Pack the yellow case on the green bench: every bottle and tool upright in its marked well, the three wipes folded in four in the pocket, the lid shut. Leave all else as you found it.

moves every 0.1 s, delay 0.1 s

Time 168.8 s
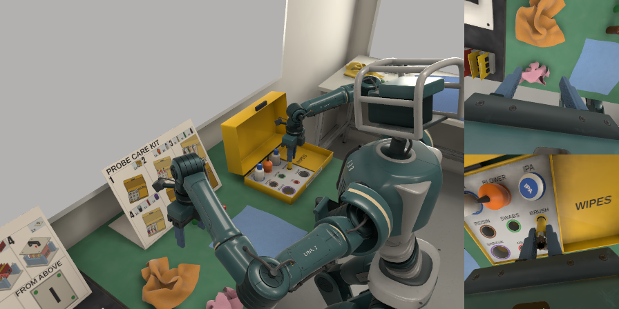C534 R563719568500600500560499580017e634647583 L475680422500600500559500581070e515650364

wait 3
R500501500
R500502501
R500503501
R500504500
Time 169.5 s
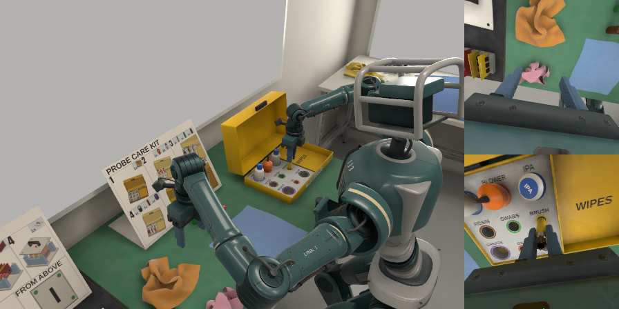C534 R563720568500600500560499580017e634647583 L475680422500600500559500581070e515650364

R500505500
R499506500
R499507500
R500507500
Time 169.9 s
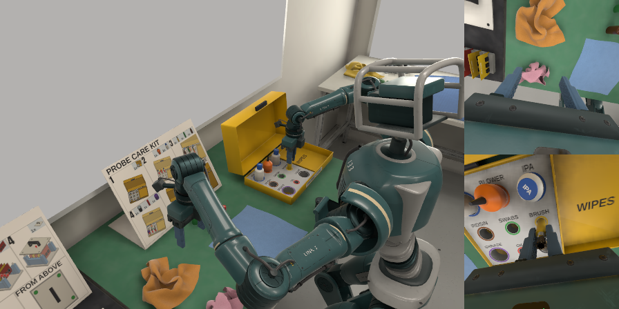C534 R562723568500600501560499580017e633648584 L475680422500600500559500581070e515650364

R501506500
R500506500
R500506500
R500505500
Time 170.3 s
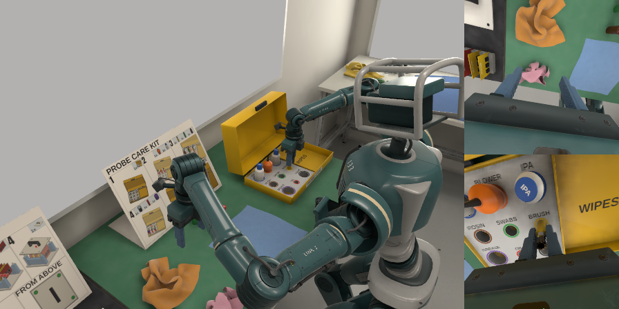C534 R563726568500600501560499580017e633649584 L475680422500600500559500581070e515650364

R500504500
R500503500
hold
hold
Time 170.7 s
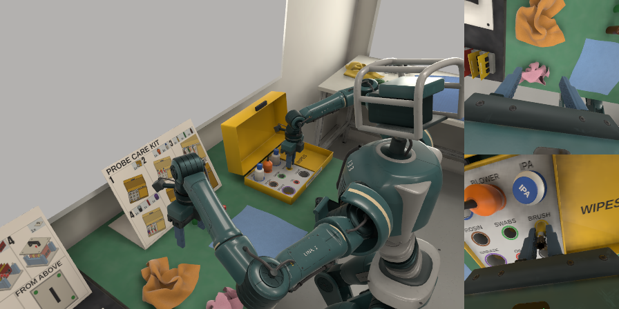C534 R563727568500600501560499580017e632650584 L475680422500600500559500581070e515650364

R500501500499500500514
hold
R500500500
hold
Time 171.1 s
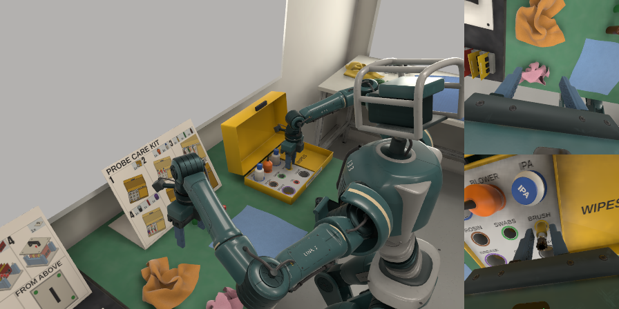C534 R563727568500600500560500580031e632650584 L475680422500600500559500581070e515650364

hold
hold
R500497500501500500500
R500494500
R500490500
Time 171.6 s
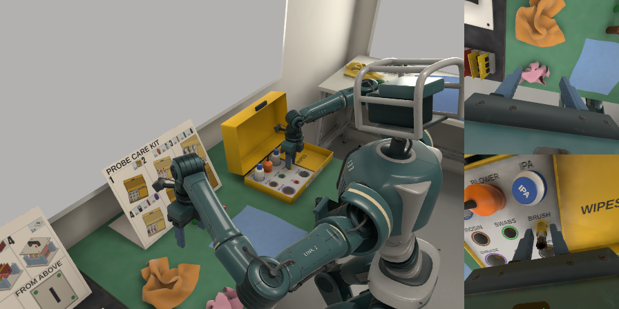C534 R563726568500600501560499580031e633650584 L475680422500600500559500581070e515650364

R500486500
R500480500
R500476500501500500500
R501475500
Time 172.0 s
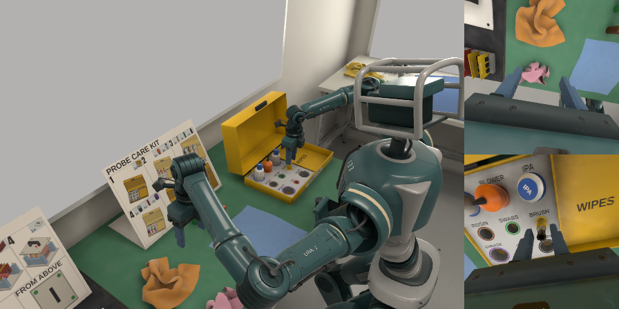C534 R562719568500600501560499580031e634647583 L475680422500600500559500581070e515650364

R501475500e504488498
R505474501e507488498
R510476502500499500508e513492499
R521480505500497500500e524497500
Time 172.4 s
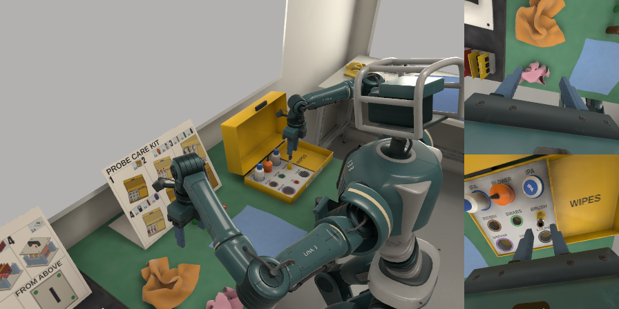C534 R564707568500600501560499580031e638642583 L475680422500600500559500581070e515650364

R531485508499496500510e535502500
R536489509499495500500
R537491509500495499507
R537492509500495499500
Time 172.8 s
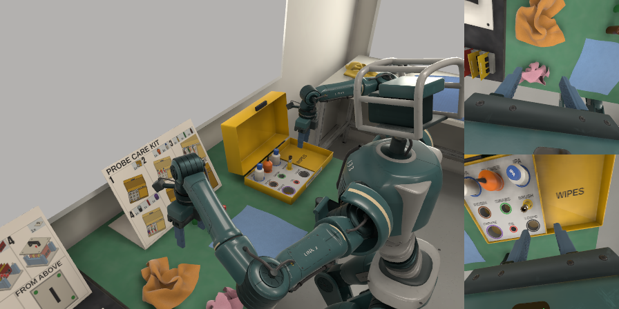C534 R578701572499600501555500584048e654645582 L475680422500600500559500581070e515650364

R537492510500495500506
R537492510500495500500
R535492509500496499503
R529494507500497499500
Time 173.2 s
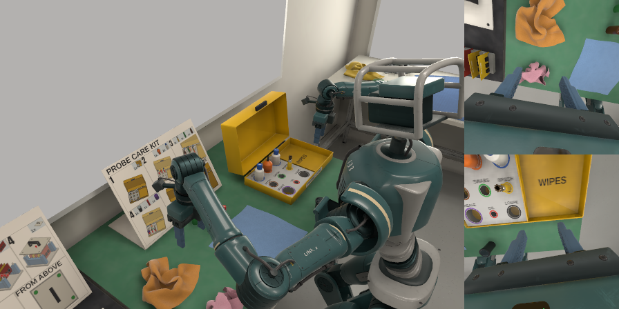C534 R594697576499600501548500588060e671651578 L475680422500600500559500581070e515650364

R522495506500497499500
R515496504
R510498502500499500500
hold
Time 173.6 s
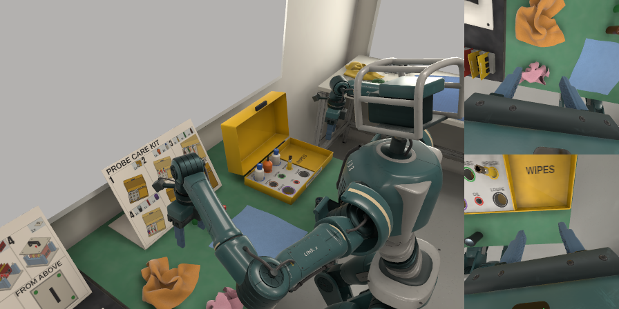C534 R603695578500600501545500589060e677655576 L475680422500600500559500581070e515650364

R501500501
hold
hold
L500500503
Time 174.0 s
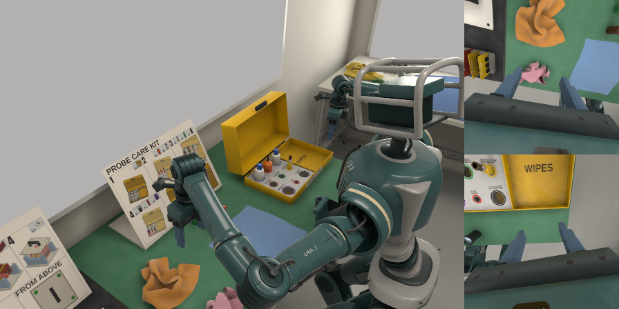C534 R604695578499600501545500589060e678655576 L475680422500600500559500581070e515650364

L499502507
L498504514
L498505520500500500496e493489511
L498507527
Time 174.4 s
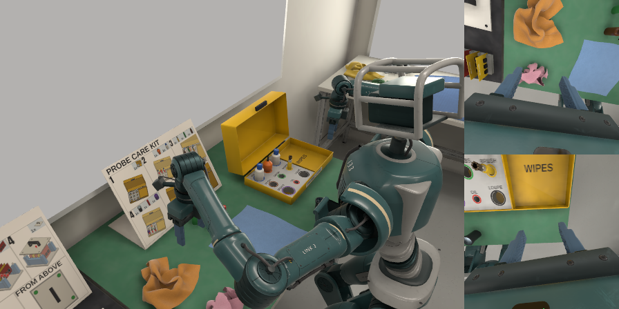C534 R604695578499600501545500589060e678655576 L475681426500600500559500581070e513648367

R500500500 L497508533500500500496
L497509536500501500497
L497509538501501500495
L497510538
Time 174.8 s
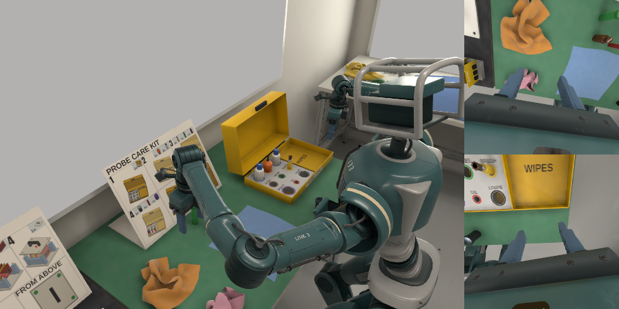C534 R604695578499600501545500589060e678655576 L474685440500600499560501580059e507643378

L497510538501500500497
L497509538
L497509538
L497509537e491493532
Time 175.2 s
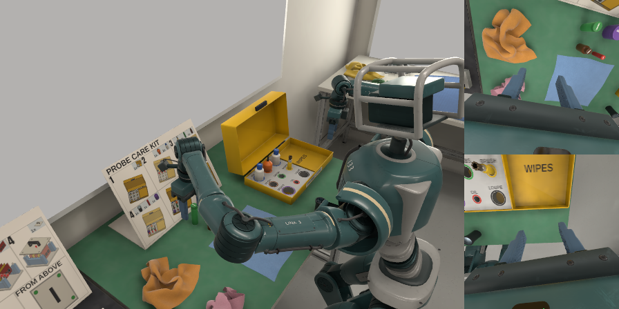C534 R604695578499600501545500589060e678655576 L472689457500600500560500580056e502640391

L497510537500500501496e493493533
L497510537
L497510538501500500496
L497509538
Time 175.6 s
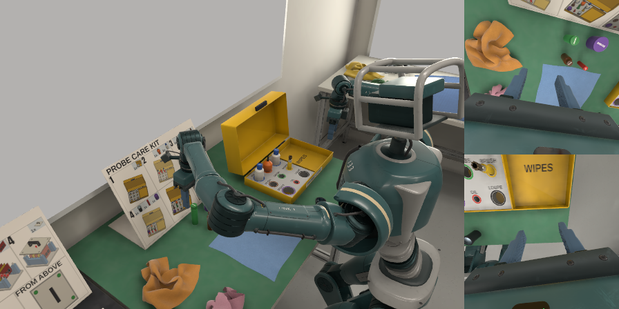C534 R604695578499600501545500589060e678656576 L471693474500600499560501580048e499639407

L497510537500500500496
L497513536
L498516533
L498518523
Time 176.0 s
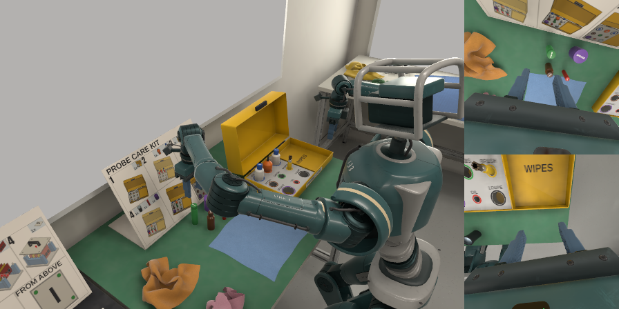C534 R604695578499600501545500589060e678656576 L470699490500600499560501580044e498641423

L498520513
L499522505
L500522502
L500518500
